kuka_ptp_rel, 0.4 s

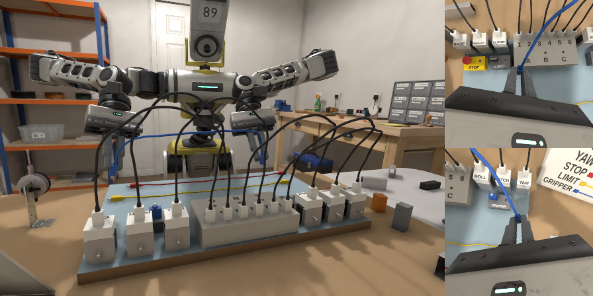R joints 105 67 -109 120 -118 61 38, 497 -269 138, 59 3 -81, 33 -92 21, 11. L joints 107 25 -109 115 -121 77 85, 485 66 143, 63 4 -78, -15 -97 -17, 11. Torso joints 312. Base. Camera 1002 -168 285, -94 25 -22, 25 97 3

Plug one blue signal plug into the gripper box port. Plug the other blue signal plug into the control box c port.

R: PTP_REL {A1 -5.32, A2 0.82, A3 0.86, A4 2.35, A5 -14.08, A6 -5.26, A7 20.17}
R: GRIP(0.0)
L: PTP_REL {A1 -5.04, A2 -14.15, A3 0.94, A4 -10.92, A5 -8.39, A6 3.46, A7 15.72}
L: GRIP(0.0)
